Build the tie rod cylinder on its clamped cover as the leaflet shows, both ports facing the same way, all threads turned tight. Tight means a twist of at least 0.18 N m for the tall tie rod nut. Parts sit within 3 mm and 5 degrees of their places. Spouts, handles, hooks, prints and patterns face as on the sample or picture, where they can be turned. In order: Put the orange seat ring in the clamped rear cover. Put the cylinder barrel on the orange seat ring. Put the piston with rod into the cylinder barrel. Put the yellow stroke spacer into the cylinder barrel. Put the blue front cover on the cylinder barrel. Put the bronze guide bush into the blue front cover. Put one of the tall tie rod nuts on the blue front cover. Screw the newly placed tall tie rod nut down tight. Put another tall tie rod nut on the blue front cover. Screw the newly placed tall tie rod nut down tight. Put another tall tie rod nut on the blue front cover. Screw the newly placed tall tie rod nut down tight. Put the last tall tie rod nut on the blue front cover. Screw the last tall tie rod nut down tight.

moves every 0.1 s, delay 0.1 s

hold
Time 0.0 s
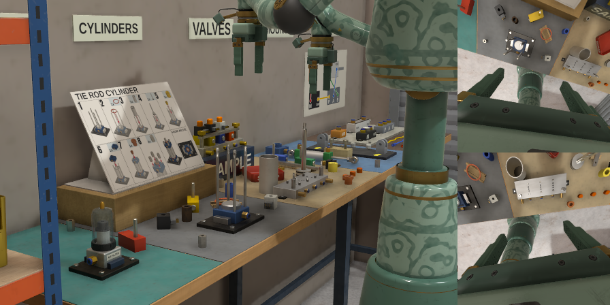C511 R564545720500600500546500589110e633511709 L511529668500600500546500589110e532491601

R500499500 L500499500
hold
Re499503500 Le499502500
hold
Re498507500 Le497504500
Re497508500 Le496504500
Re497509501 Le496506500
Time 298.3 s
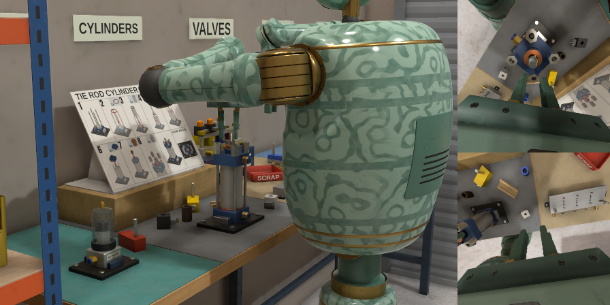C511 R526558699500600500549500587025e595504722 L497570658500600500400500506025e458530599

L492470490500498500500
L483480480500496500516
L473485469500494500500
L467485462500493500515
L466485460500493500500
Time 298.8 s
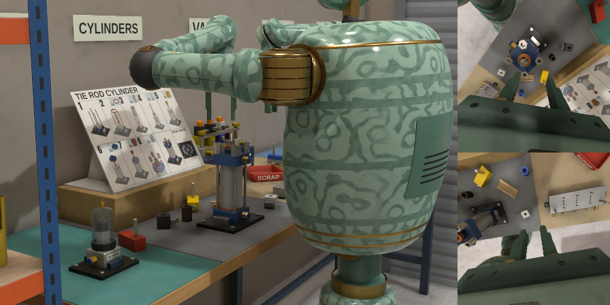C511 R526558699500600500549500587025e595504722 L490557651500600500400500501050e453520591

L468487463499493500505
L476490472499494500500
L485493482499496500500
L493497491
L498499497
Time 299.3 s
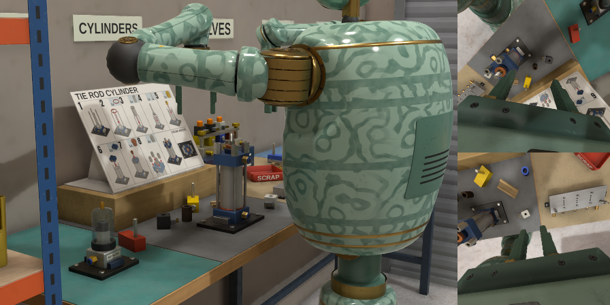C511 R526558699500600500549500587025e595504722 L476551635500600501401500490070e446515571

hold
hold
hold
hold
hold
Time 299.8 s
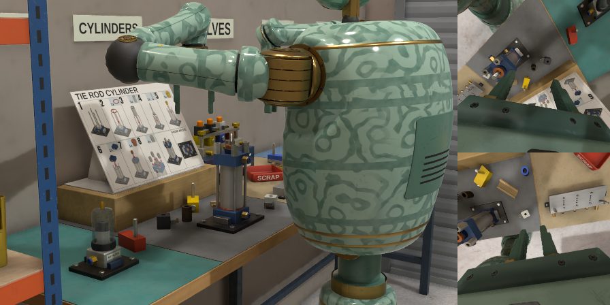C511 R526558699500600500549500587025e595504722 L476551634500600500401500490070e446514570

hold
hold
hold
hold
hold
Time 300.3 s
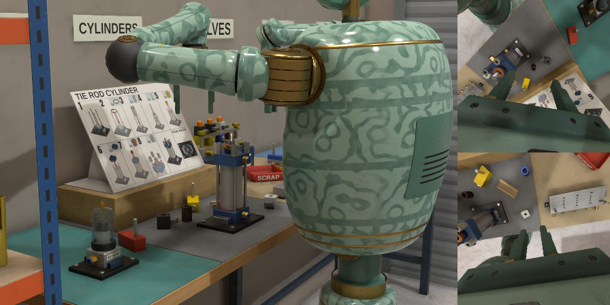C511 R526558699500600500549500587025e595504722 L476551634500600500401500490070e446514570

done
